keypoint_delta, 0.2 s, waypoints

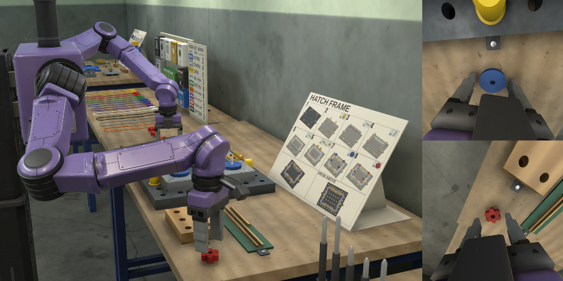R -11 512 1008, 1 100 0, 50 0 87, 55. L -166 550 1866, 0 100 0, -100 0 -8, 72. Base. Camera 1384, 0 27 96, 100 1 0

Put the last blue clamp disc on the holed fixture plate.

R500500500 L500500500526500502474500498 B500500500
